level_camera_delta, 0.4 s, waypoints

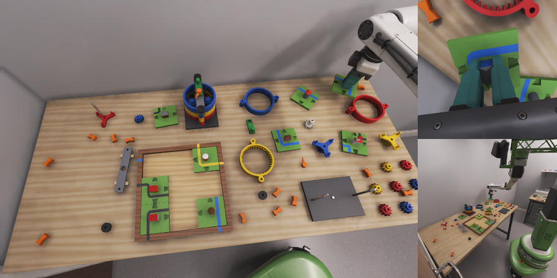R 491 577 487, 0 100 0, -43 0 -90, 16. Base. Head -30 65. Camera 645, 0 91 42, 100 0 0

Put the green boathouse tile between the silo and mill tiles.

R428474449500491501494 B500500500 E500499
